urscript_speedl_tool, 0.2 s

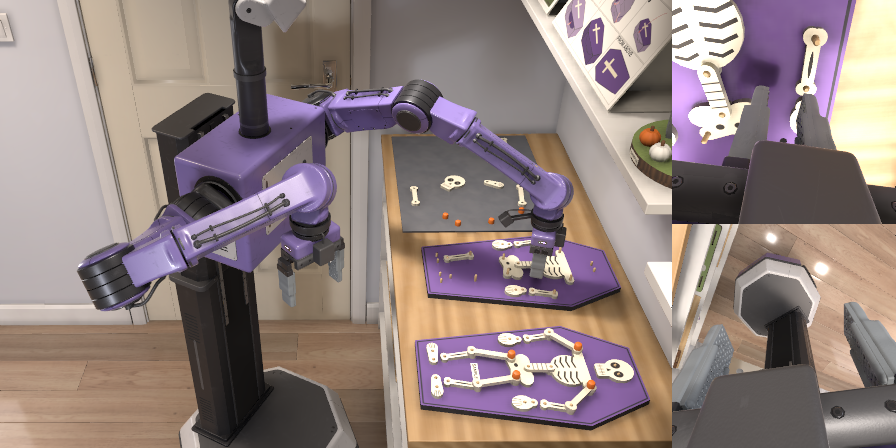R -51 860 996, 0 100 0, -78 0 -63, 94. L 449 1074 1297, 1 100 -1, -30 0 -95, 26. Base. Camera 1146, -1 59 81, 100 1 0

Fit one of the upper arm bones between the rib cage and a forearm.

speedl(in_tool([0.000, 0.000, 0.000, 0.00, 0.00, 0.00]), a=5) # right
rq_move(0) # right
speedl(in_tool([-0.202, -0.155, 0.003, 0.00, 0.01, 0.70]), a=5) # left
rq_move(185) # left
set_base([0.000, 0.000, 0.00])
